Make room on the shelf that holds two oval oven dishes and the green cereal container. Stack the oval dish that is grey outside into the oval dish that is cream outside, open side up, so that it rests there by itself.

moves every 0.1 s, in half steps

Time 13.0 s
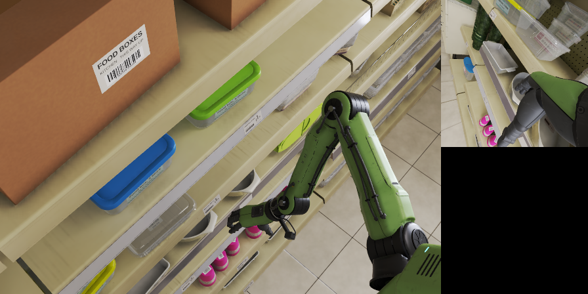C559 R519845386500600500400500510096t515488623i521606624m504606625r487607622e573741423

Rt500501500i500499500m500499500r500499500
R498494500500500502500t500509501i500491501m500491500r500491500
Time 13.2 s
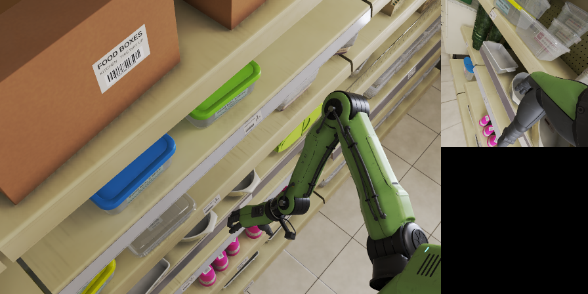C559 R519845386500600500400500510096t515489623i521604625m504606625r487606622e573741423

R494486498500500506500t500511501i500487501m500488500r500488500
R486472493501498514500t500508501i500493501m500488500r500488500
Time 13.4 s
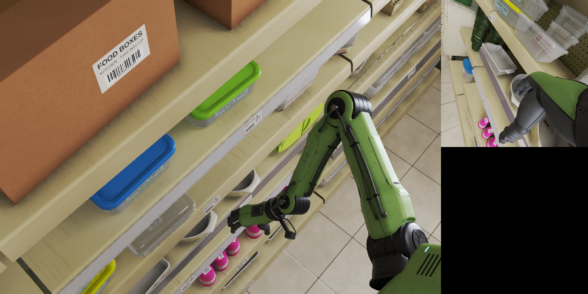C559 R518843386497600500401497510083t515497624i521595625m504597625r487597622e575741423

R479456488500498522500t500506500i500495500m500495500r500495500
R471442482500496530500t500502500i500499500m500501500r500497500
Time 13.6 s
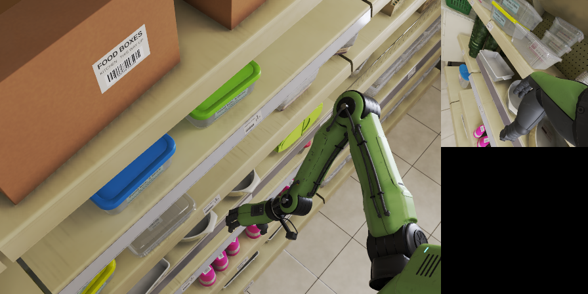C559 R515838384488599500401488509078t515500624i521593626m504593625r488593622e581744425

R466432477499496536500t500514501i500492500m500498500
R464430469499494540500t500502500i500499500
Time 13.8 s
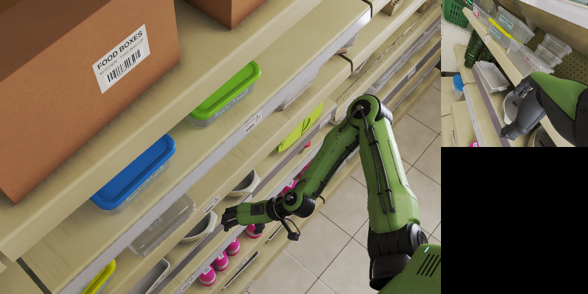C559 R512833383479598500403479507075t515502625i521592626m504594625r488593622e591752426

R463430463499494540500t500514500i500493500m500495500
R461434459499492540500t500495499i500502500m500499500
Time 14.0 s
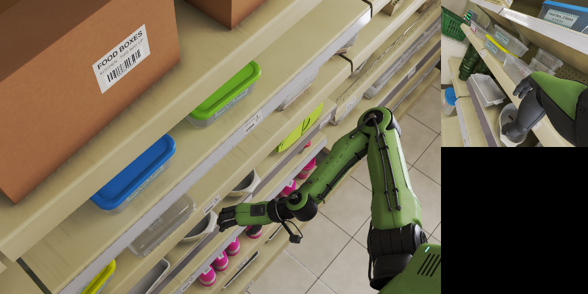C559 R507823378462593499408462505064t515510625i521588626m504591625r488592622e600764425

R459436457499492540500
R459438455499494540500
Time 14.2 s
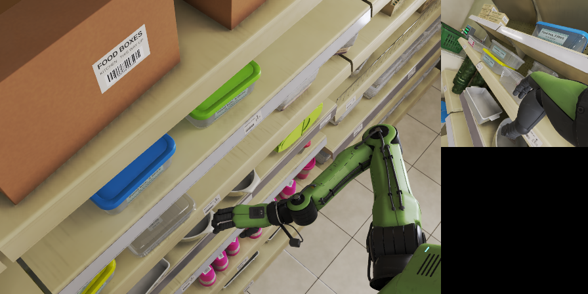C559 R502817374450586498414450502072t515504624i521590626m504591625r488592622e606778422

R459438455499494540500
R457436457499496540500
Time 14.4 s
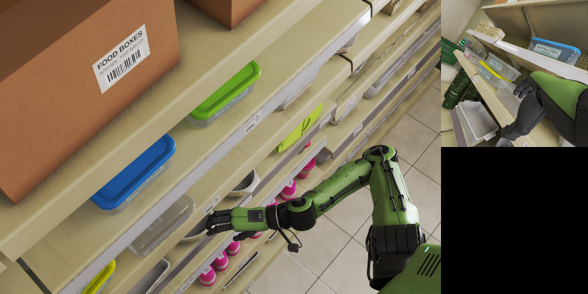C559 R498810369438578496422438501074t515502624i521591626m504591625r488592622e608793415

R457432459501498540500
R455426461501500540500
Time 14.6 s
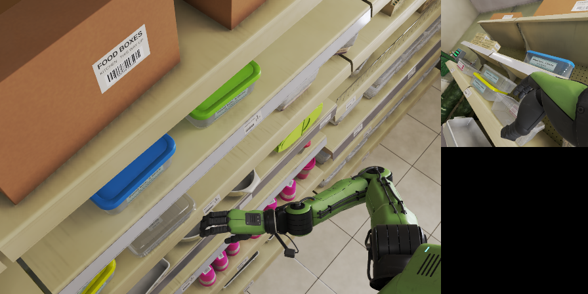C559 R493802365428569497431428500074t515502624i521591626m504591625r488592622e606807406

R453420462503502540500
R454414469503506538500
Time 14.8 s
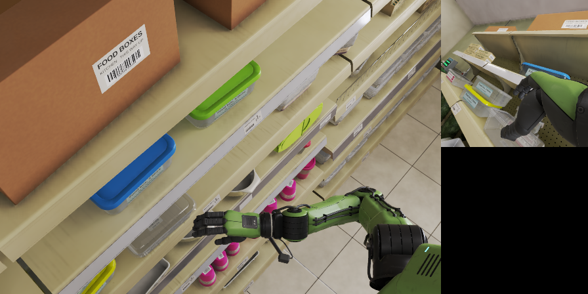C559 R489796363420561497439420500074t515502624i521591626m504591625r488592622e601819395

R456406473503510534500
R458400477502510530500
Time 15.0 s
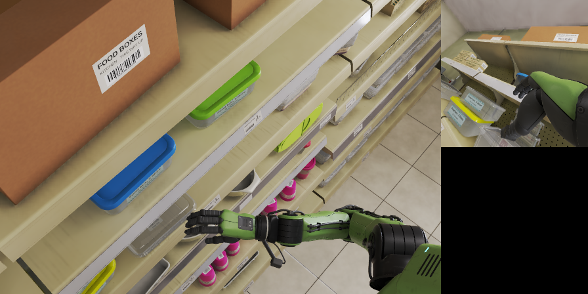C559 R483783360412548502452412501074t515502624i521591626m504591625r488592622e592827384

R461398479502510528500
R467394484502510524500
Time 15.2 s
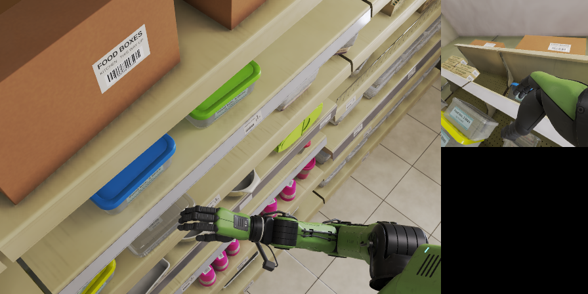C559 R480775358409541505459409502074t515502624i521591626m504591625r488592622e581831374

R471392488501510518500
R479390490501508516500
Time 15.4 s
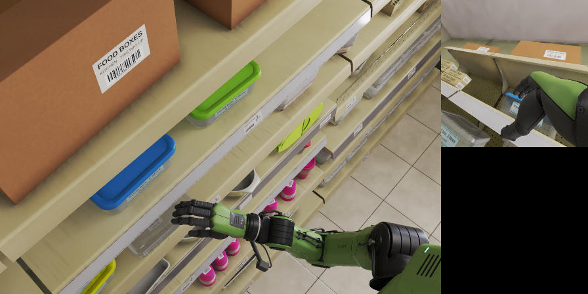C559 R476760357406534509467406503074t515502624i521591626m504591625r488592622e569831366

R484388493501506512500
R492386495501506510500
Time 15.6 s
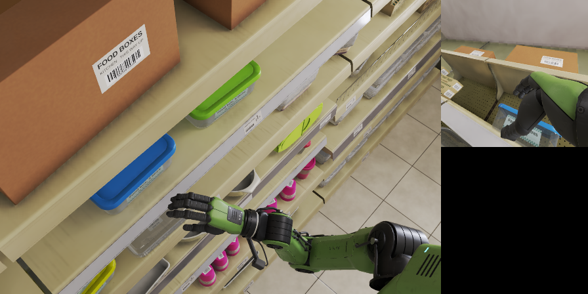C559 R475749356405530511471404503074t515502624i521591626m504591625r488592622e557827362

R498384498503506508500
R506386502504506504500
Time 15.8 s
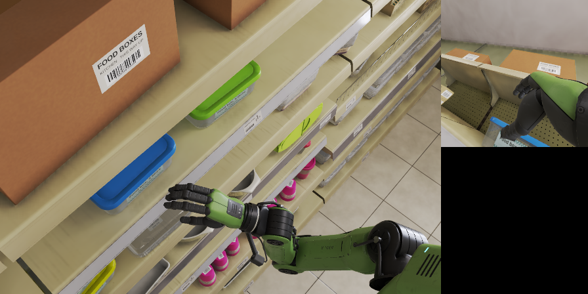C559 R475737356405527514473404503074t515502624i521591626m504591625r488592622e544821359

R513388509504508502500
R521388514502508502500
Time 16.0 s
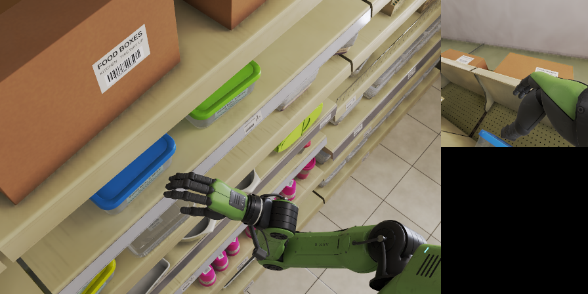C559 R476725357405526517474404502074t515502624i521591626m504591625r488592622e533811359

R527388520502510500500
R530392526502512498500
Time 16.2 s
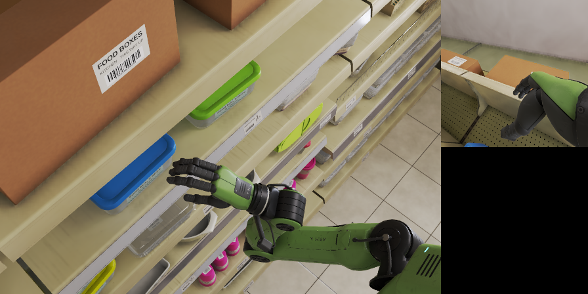C559 R478717359405526519474404503074t515502624i521591626m504591625r488592622e524799361

R536396533502514496500
R539400541500516494500
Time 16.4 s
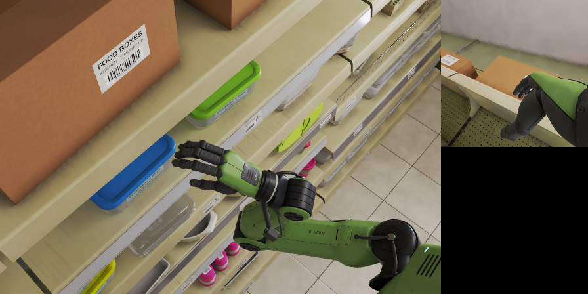C559 R483703363407528525472404504074t515502624i521591626m504591625r488592622e518786364

R540402549498516494500
R542406555496518494500
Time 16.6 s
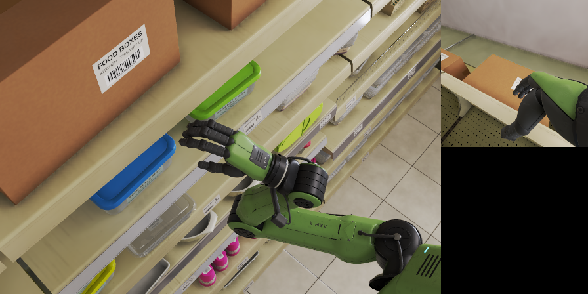C559 R486696367409530529470405505074t515502624i521591626m504591625r488592622e515772367

R544412561495518492500
R543416565493518491500
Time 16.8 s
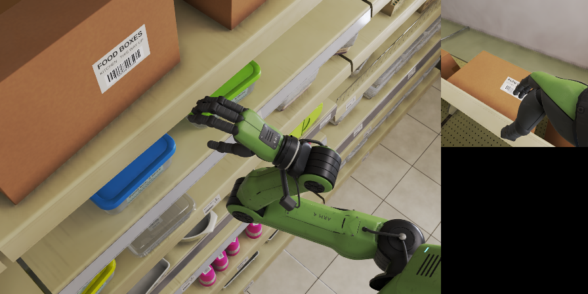C559 R492684375413534535467406510074t515502624i521591626m504591625r488592622e514758372

R541420569493518491500
R539428569495516492500
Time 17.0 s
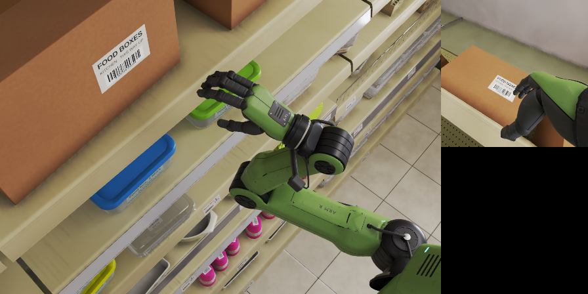C559 R496676382416538539465408515074t515502624i521591626m504591625r488592622e516747375

R537438565495514492500
R530454550494510494500
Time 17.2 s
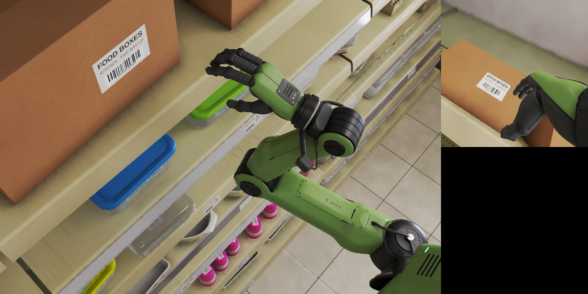C559 R499672387419541542463409518074t515502624i521591626m504591625r488592622e518738379

R520472534494506496500
R511486517
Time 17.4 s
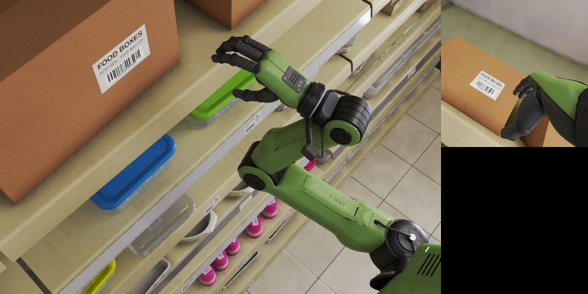C559 R502668392421544543462410521074t515502624i521591626m504591625r488592622e520734380

R504494506500502500500
hold
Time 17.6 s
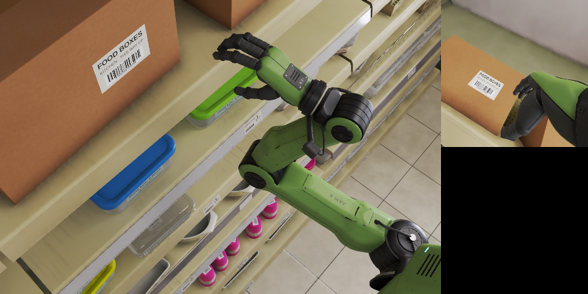C559 R502668392421544543462410521074t515502624i521591626m504591625r488592622e521733381

hold
hold
R500502500
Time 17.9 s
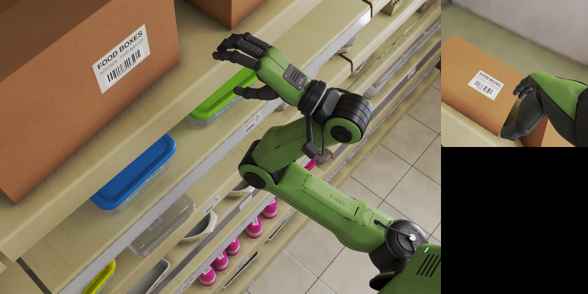C559 R502668392421543543462410521074t515502624i521591626m504591625r488592622e521733381

R500506500
R500514498e500514500
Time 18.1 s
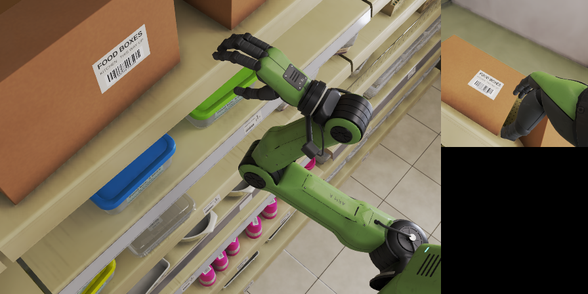C559 R502668392421543543462410521074t515502624i521591626m504591625r488592622e521734381

R500522498e500522498
R498528500e500528498
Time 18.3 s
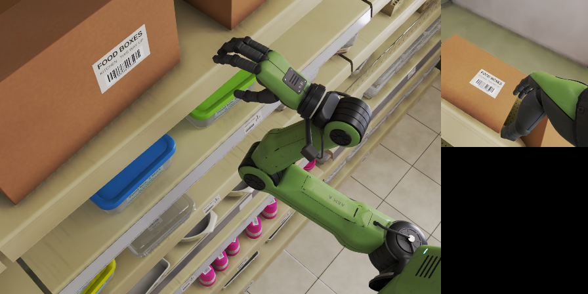C559 R502671392421543543462410521074t515502624i521591626m504591625r488592622e521736381

R500532502e500532500
R500538500e500538500
